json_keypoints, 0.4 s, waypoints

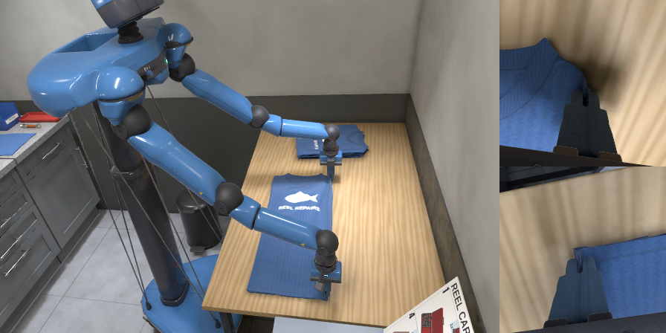R 648 -317 29, 1 0 -100, -100 0 -1, 4. L 648 309 31, 1 0 -100, 100 1 1, 3. Base. Camera 673 -1120 1096, -22 79 -57, 98 19 -11
{"right": {"points": [646.9, -316.5, 148.9, 659.4, -316.7, 29.0, 635.7, -316.7, 28.8]}, "left": {"points": [647.3, 309.5, 150.7, 659.9, 309.1, 30.8, 636.4, 309.0, 30.6]}, "base": [0.0, 0.0, 0.000]}

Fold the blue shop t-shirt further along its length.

{"right": {"points": [649.1, -317.0, 148.1, 659.7, -317.1, 28.2, 639.7, -317.1, 28.0]}, "left": {"points": [650.9, 309.9, 149.3, 660.7, 309.7, 29.2, 640.7, 309.5, 29.3]}, "base": [-0.1, -0.1, 0.000]}
